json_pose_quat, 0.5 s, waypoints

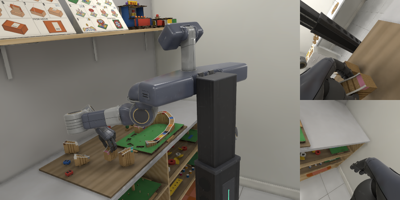R 299 -521 172, 0 0 -100, 83 -56 0, 96, tips 15 -12 123, 21 106 124, 4 106 125, -13 107 122, -28 104 102. L 444 222 106, 5 -21 -98, 97 24 0, 31, tips 15 -24 124, 24 -70 125, 7 -70 125, -10 -42 56, -22 -41 51. Base. Camera -689 716 725, 79 -55 -28, -59 -80 -8
{"right": {"position": [0.299, -0.521, 0.172], "rotation": [0.001, 0.884, 0.467, -0.002], "gripper": 0.096, "thumb": [0.015, -0.012, 0.123], "index": [0.021, 0.106, 0.124], "middle": [0.004, 0.106, 0.125], "ring": [-0.013, 0.107, 0.122], "little": [-0.028, 0.104, 0.102]}, "left": {"position": [0.444, 0.222, 0.106], "rotation": [0.087, 0.615, 0.781, -0.068], "gripper": 0.031, "thumb": [0.015, -0.024, 0.124], "index": [0.024, -0.070, 0.125], "middle": [0.007, -0.070, 0.125], "ring": [-0.010, -0.042, 0.056], "little": [-0.022, -0.041, 0.051]}, "base": [0.000, 0.000, 0.000]}

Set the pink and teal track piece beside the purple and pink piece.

{"right": {"position": [0.299, -0.521, 0.173]}, "left": {"position": [0.455, 0.206, 0.107], "rotation": [0.096, 0.561, 0.820, -0.066], "gripper": 0.016, "thumb": [0.017, -0.037, 0.121], "index": [0.023, -0.064, 0.124], "middle": [0.006, -0.065, 0.123], "little": [-0.021, -0.041, 0.051]}}
